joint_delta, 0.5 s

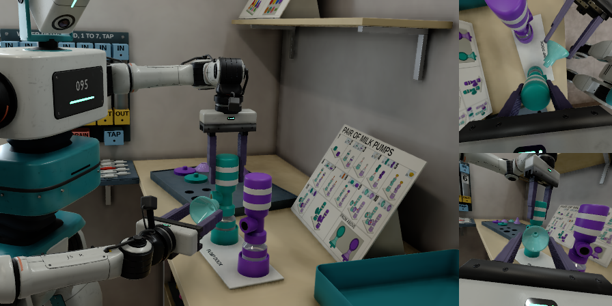R joints 25 41 -55 103 -38 30 -100, 416 37 123, 19 98 0, 98 -19 0, 69. L joints 93 40 -84 106 94 -96 7, 439 158 173, 0 0 -100, -86 -51 0, 59. Torso joints 378. Base. Camera 714 -959 529, -23 94 -25, 97 24 3

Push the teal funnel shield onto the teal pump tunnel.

R501501500502500499501491 L512501486500508508735487 T499
